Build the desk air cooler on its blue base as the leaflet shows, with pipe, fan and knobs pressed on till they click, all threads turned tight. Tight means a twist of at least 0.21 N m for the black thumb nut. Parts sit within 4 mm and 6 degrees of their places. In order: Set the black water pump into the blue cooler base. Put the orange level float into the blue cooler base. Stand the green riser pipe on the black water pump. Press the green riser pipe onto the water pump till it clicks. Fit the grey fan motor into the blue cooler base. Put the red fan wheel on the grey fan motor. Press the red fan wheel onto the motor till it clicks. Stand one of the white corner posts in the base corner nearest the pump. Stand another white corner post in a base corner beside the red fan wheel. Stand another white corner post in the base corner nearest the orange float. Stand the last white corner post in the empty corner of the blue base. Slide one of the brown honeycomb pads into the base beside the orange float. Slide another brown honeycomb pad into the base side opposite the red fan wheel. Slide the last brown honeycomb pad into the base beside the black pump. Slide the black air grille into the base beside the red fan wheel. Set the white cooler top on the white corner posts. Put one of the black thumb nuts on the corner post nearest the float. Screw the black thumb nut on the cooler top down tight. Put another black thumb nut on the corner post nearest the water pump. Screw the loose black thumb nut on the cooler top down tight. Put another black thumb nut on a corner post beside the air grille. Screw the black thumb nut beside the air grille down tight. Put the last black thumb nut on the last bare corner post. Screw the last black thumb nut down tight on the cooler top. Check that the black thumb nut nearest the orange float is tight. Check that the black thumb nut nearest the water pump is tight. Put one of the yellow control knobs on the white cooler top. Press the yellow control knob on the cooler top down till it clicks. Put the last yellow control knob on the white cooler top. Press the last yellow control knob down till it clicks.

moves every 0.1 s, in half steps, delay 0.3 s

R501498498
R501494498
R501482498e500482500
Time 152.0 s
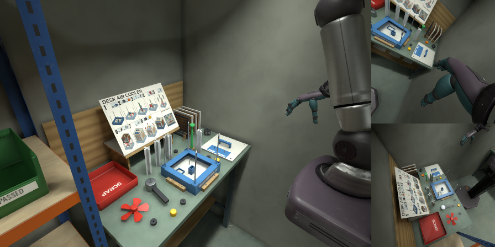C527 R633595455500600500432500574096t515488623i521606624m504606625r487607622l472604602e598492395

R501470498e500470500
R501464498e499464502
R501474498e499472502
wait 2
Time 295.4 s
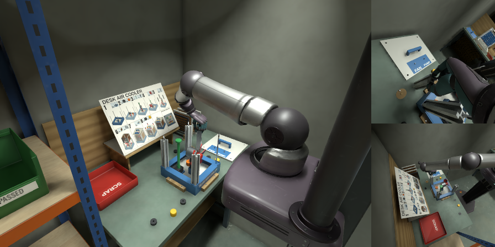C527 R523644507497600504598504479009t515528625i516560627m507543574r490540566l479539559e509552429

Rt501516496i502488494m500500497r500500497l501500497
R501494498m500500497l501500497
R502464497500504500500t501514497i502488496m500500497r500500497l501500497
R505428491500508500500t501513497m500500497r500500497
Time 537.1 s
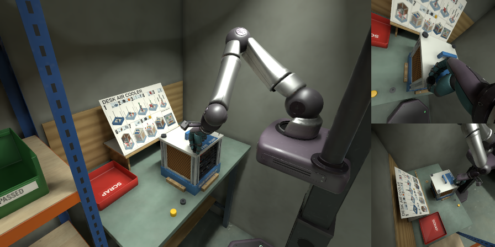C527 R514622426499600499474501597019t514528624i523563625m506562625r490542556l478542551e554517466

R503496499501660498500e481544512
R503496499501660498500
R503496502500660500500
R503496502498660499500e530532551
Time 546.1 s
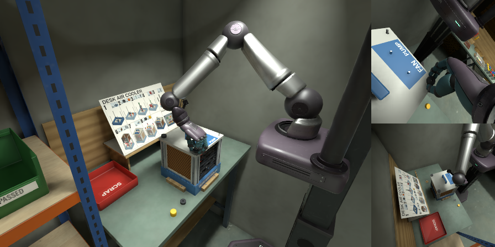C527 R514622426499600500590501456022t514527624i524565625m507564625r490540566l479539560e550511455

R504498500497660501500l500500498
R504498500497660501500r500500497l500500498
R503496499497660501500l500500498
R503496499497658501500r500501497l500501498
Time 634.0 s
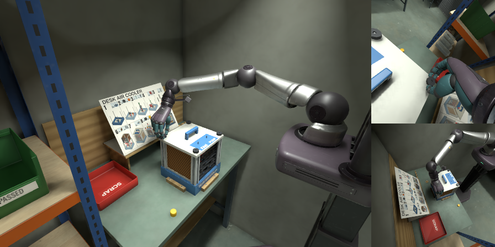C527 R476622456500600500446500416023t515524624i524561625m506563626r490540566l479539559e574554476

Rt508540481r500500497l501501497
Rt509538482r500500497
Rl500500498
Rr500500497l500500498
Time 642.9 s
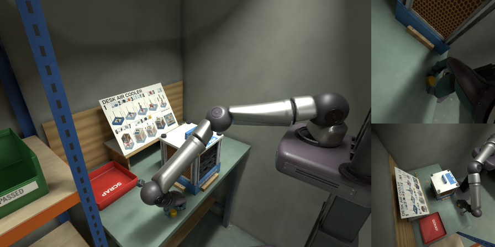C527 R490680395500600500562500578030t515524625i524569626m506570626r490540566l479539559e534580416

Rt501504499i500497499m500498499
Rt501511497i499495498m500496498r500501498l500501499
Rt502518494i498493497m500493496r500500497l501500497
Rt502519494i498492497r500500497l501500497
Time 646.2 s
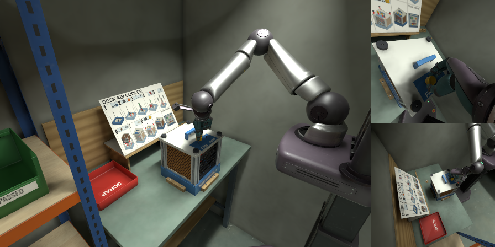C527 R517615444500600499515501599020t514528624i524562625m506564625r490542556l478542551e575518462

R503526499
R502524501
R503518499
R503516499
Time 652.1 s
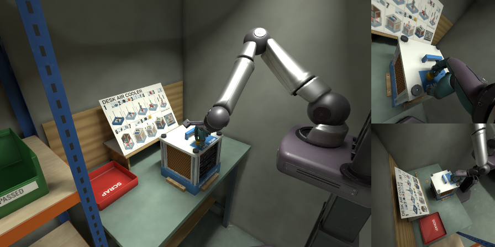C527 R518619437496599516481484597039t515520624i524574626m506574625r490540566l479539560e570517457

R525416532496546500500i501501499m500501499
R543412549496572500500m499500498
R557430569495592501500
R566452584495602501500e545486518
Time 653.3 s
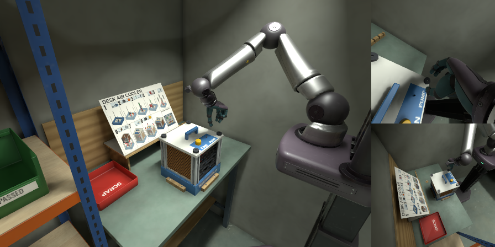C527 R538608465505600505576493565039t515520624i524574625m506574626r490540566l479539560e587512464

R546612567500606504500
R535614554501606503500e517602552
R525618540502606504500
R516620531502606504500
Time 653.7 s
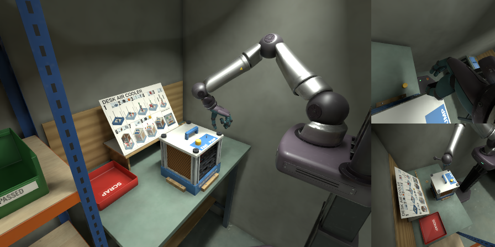C527 R548622479505600500599495514039t515520624i524574625m506574626r490540566l479539560e591522473

R508622521502606504500
R502624513502606504500
R497626505502606504500
R493626500502602504500
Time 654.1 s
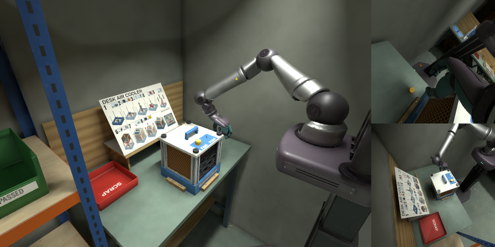C527 R551640485503600499591497459039t515520624i524574625m506574626r490540566l479539560e593537480

R491616495502586504500
R491600495503564502500
R494568494502538501500
R498538496
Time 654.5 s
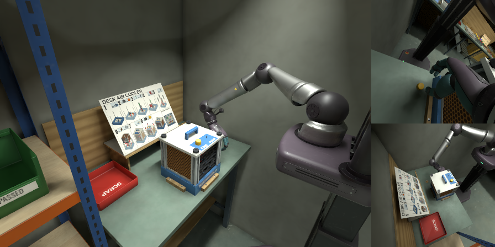C527 R551659486501600499557499418039t515520624i524574625m506574626r490540566l479539560e597553485

hold
hold
hold
hold
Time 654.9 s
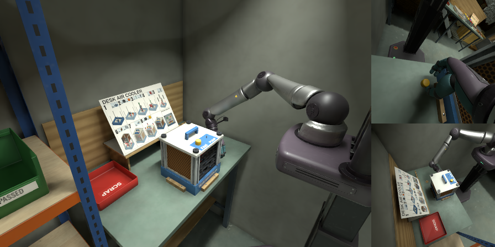C527 R550670486501600500537499407039t515520624i524574625m506574626r490540566l479539560e599563486

hold
hold
R499500497
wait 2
R499522497
R501542498502502501500
R501556498
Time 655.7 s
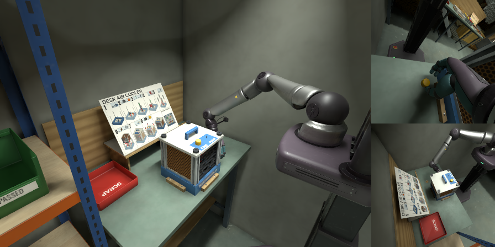C527 R550671486500600500537500407039t515520624i524574625m506574626r490540566l479539560e599563486

R501554498
R501536498
R501520498
hold
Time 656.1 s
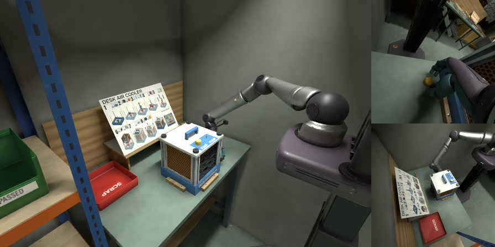C527 R549676486500600500536500407039t515520624i524574625m506574626r490540566l479539560e598567486

hold
hold
hold
Rt500505500i500495500m500494499
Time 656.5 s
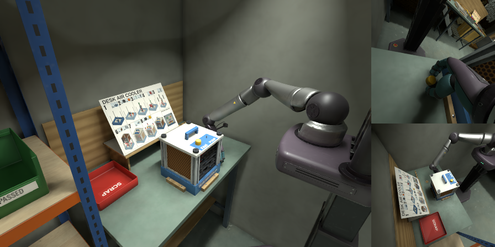C527 R549680486500600500536500407039t515520624i524574625m506574626r490540566l479539560e597570485

hold
Rt500505500m500495500
Rt500504500i500495500m500496500
Rt500504500m500496500
Rt500504500i500495500m500495500
Rt500502500i500495500m500498500
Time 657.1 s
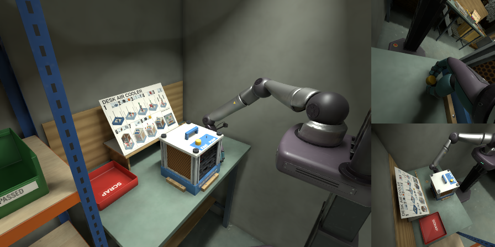C527 R549680486500600500536500407030t515524624i524569625m506568625r490540566l479539560e597571485

Rt500499500i500495500m500501500
Rt500504499i499499500m500498499
Rt501512497i499497499m500495498r500500498l500500498
Rt502515496i499496498m500493498r500500497
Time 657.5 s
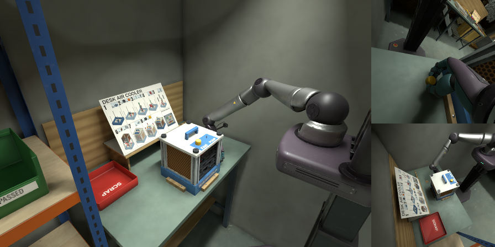C527 R549680486500600500536500407023t515526625i524564625m506565626r490540566l479539560e597571485

Ri499495498l501500497
R501482498t501512497i499494498m500493498r500500497
R503450499500498500500r500500497l501500497
R505406503500492500500
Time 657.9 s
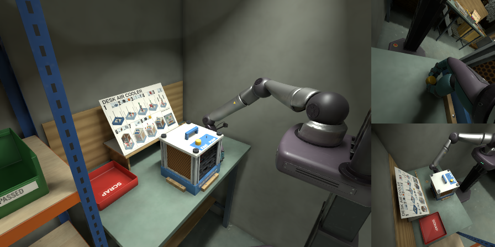C527 R549680486500600500536500407021t515528624i524563625m506564625r490540564l479539558e597571485

R511364509500484500500r500500497l500500498
R514336508500472500500l500500498
R512322507500462500500t500512497r499501497l500500498
R503318495500454500500t500514496i499494498m500493497l500501498
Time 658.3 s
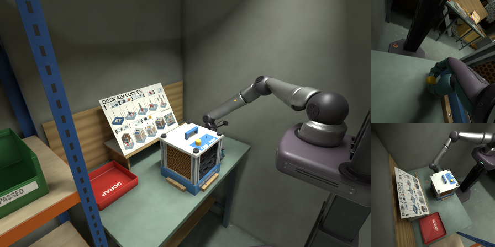C527 R549675486500600500537500407020t515528624i524563625m506564625r491540561l480539555e598566486

R489318479498452499500t501516496i499493498m500492497
R474322458498452499500t501517495i499492498m499491496r500501499l500501499
R458330442498452499500r500501499l500501499
R443342424500452500500r500501499
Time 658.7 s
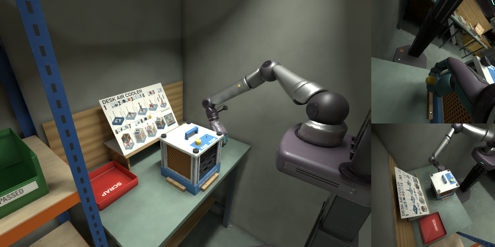C527 R551650488499600501552501415020t515529624i524563625m506564625r490541558l479540553e602548485

R430358407501452498500i499493498r500501499l500501499
R419388391501450498500
R409426375499448497500
R417474385498454499500
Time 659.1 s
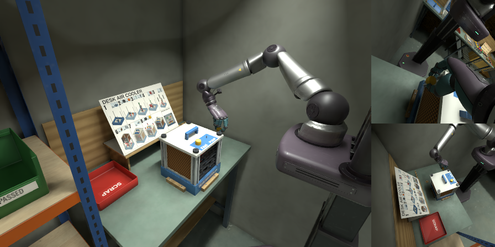C527 R546624481499600500572501430019t515529624i524563625m506564625r490542557l478541551e599531480

R437522411500466500500
R465542446500478500500
R486538473
hold
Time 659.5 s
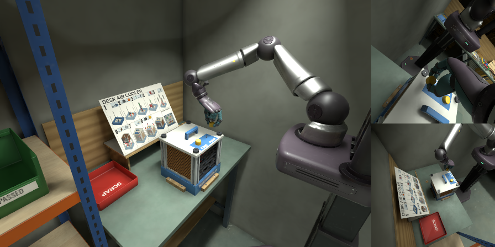C527 R533610464500600500587500451019t515529624i524563625m505564625r490542556l478542551e587524473

R500508496
hold
hold
hold
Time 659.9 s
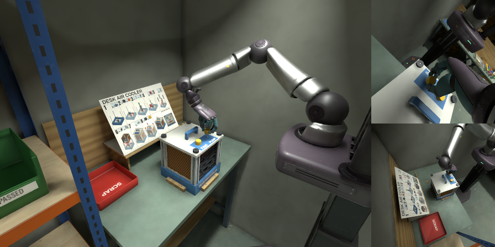C527 R528615457500600500592500460019t515529624i524563625m505564625r490542556l478542551e581528471

R501504498
R501512498
R500520500
R502526501
R502526501
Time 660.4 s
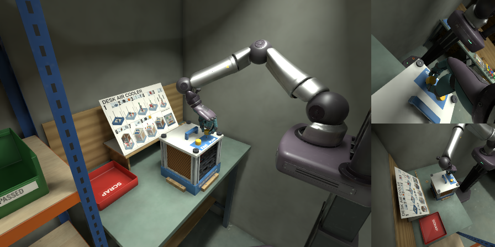C527 R528616457500600500592500460019t515529624i524563625m505564625r490542556l478542551e580528471

R503524499
R503518499
hold
hold
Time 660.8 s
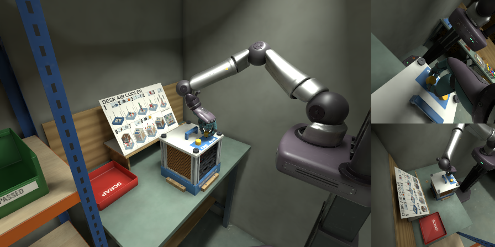C527 R528619457500600500592500460019t515529624i524563625m505564625r490542556l478542551e580530472

Rt500516496r500501500
hold
hold
Rt500508498i499496499m500496499
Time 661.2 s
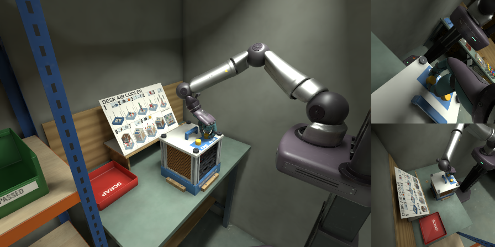C527 R528621457500600500592500460019t515529624i524563625m505564625r490542556l478542551e579531472

Rt500500499i500499500m500499500r500499500
Rt500498500i500502500m500502500
Rt500496500i500504500m500504500
Rt500493500i500509500m500508500r500499502l500499501
Ri500508500l501497503
Rt500497500r500499506l500499504
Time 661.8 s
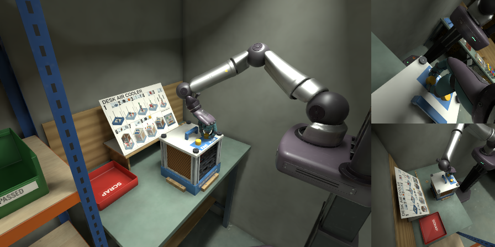C527 R528621457500600500592500460023t515527624i524564625m506565625r490542556l478542551e579531472

Rm501501500r500499504l500499503
R503484499500498500500l500501504
R501462498499492497500r500500502l501499504
R493452496500474496500l501499504
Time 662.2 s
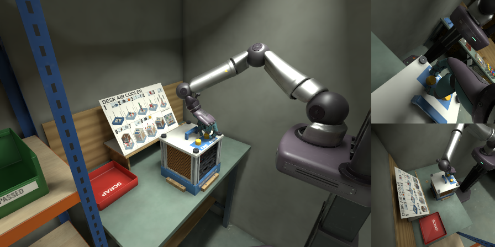C527 R528621457500600500592500460037t515521624i524573625m506573625r490541560l478540554e579531472

R485462493499448490500r500500502
R476480490498424487500r500500502e439494458
R471494490500410484500e426488444
R471498490500412484500r500500502e428476433
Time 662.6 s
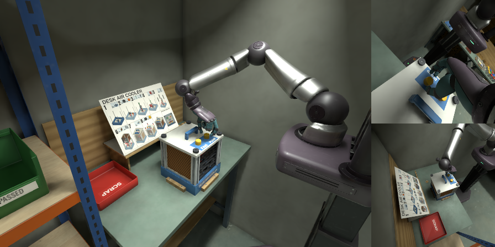C527 R527617457501600500594499466037t515521624i524573625m506573625r490540563l479539559e579529471

R477500491501424487500e440468433
R485504493499444490500e454474444
R493516496e468484460
R498522499e478496475
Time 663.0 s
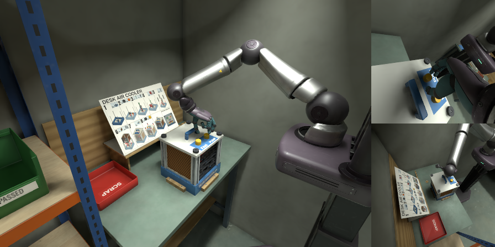C527 R523616456509600501599491509037t515521624i524573625m507573625r491540565l479539560e570527464

R503526499500494500500e486504489
R504524498
R505524499
R505530499
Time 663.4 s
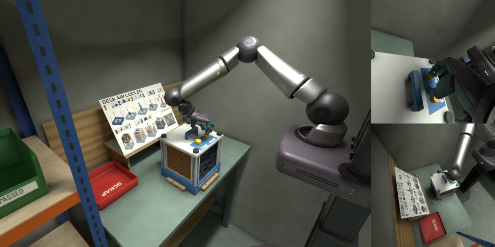C527 R521618455512599503595488528037t515521624i524573625m507573625r491540566l479539560e564524457

R504536498
R504536498i499500501
R504536498m500501502
hold
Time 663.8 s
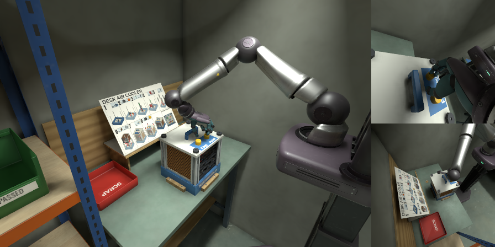C527 R522619455513599504595486528037t515521624i524573625m507572624r491540566l479539560e562524456

Rm500502503
hold
hold
R502524497t500487500i499516501m500518503
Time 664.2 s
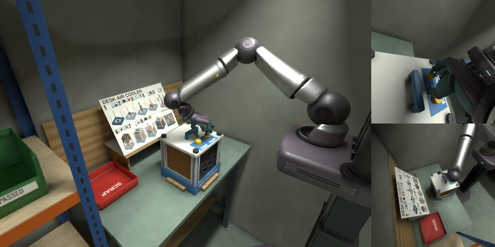C527 R522619455514599505595485528036t515521624i524572624m506571624r491540566l479539560e562525456

R501514498t500482500i499524501m499527503
R503502499i499527500m499530502
R508490502i499524499m499527501
R511466502i500501499m500523500
R508438498i501492500m501497499
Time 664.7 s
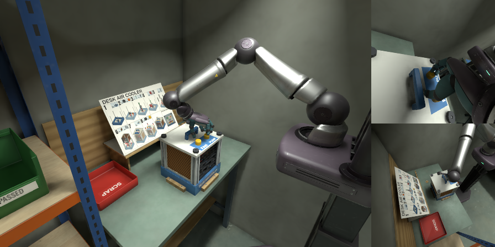C527 R521619455514599505595485529062t515507624i523588626m506580624r491540566l479539560e561525455

R522420483m501488500
R539412470m500488500
R557412455i500498500m500493500
R570418446
